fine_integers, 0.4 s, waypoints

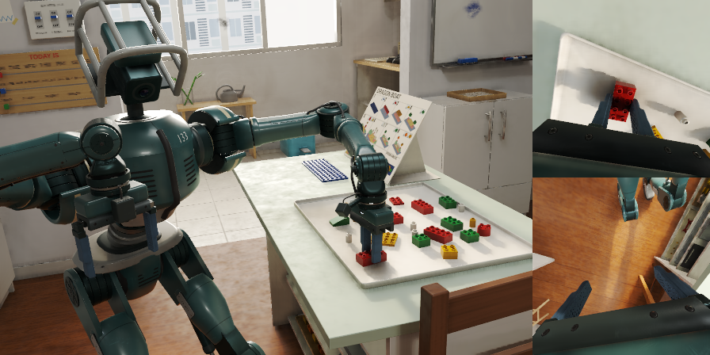R 343 -237 182, 0 0 -100, 0 100 0, 110. L 491 290 24, 0 0 -100, -92 39 0, 31. Base. Camera 1091 -579 558, -70 65 -31, 69 72 -7
34257,-23684,18178,-6,-31413,-1,11000,49118,28953,2354,17374,-26171,-14,3063,0,0,0

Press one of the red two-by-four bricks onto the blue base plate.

34250,-23686,18202,-5,-31414,-1,11000,44656,32732,5188,18743,-25236,-10,51,-10,-5,0
